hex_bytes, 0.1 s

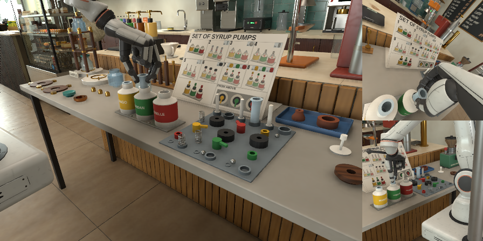R -138 190 792, 5 100 0, 99 -5 11, 19, tips 22 44 176, 33 85 178, 9 83 178, -15 61 79, -31 60 72. Base. Camera 338, -2 41 91, 100 4 0

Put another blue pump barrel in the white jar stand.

8057FF81C800800800F9D800800800800800800800800800800800800800800800800800800
